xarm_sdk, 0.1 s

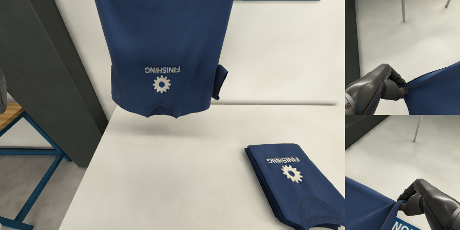R 644 -188 827, 85 38 -38, 39 3 92, 0, tips 16 38 125, 21 50 126, 5 49 125, -12 47 122, -28 49 109. L 648 239 827, 84 -39 -38, -39 4 -92, 0, tips 15 -38 125, 20 -51 126, 4 -49 126, -13 -47 121, -28 -48 110. Base. Head 0 43. Camera 76 0 686, 73 0 -69, 0 -100 0
right.set_servo_cartesian([644.4, -188.1, 827.0, 112.3, -6.9, 111.2])
right.set_gripper_position(0)
right.move_thumb(15.7, 38.0, 125.0)
right.move_index(21.2, 50.3, 125.6)
right.move_middle(4.8, 49.1, 125.3)
right.move_ring(-12.3, 46.5, 121.9)
right.move_little(-28.0, 49.0, 109.4)
left.set_servo_cartesian([648.2, 239.4, 826.6, -112.4, -6.9, -111.8])
left.set_gripper_position(0)
left.move_thumb(15.5, -38.0, 125.3)
left.move_index(20.2, -50.9, 125.8)
left.move_middle(4.3, -48.6, 125.6)
left.move_ring(-12.6, -47.0, 121.1)
left.move_little(-27.9, -48.5, 109.5)
base.move(0.0, 0.0, 0.0)
head.move(-0.1, 43.1)

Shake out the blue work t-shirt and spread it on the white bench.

right.set_servo_cartesian([681.7, -192.2, 803.0, 110.5, -6.4, 111.4])
right.move_thumb(18.9, 70.4, 109.5)
right.move_index(19.1, 31.1, 116.8)
right.move_middle(5.0, 40.7, 120.7)
right.move_ring(-12.3, 47.3, 121.9)
right.move_little(-27.6, 49.4, 109.4)
left.set_servo_cartesian([684.9, 235.3, 803.2, -110.5, -6.4, -112.1])
left.move_thumb(18.8, -71.1, 109.1)
left.move_index(19.3, -31.3, 116.9)
left.move_middle(5.1, -40.1, 120.7)
base.move(0.1, 0.0, 0.0)
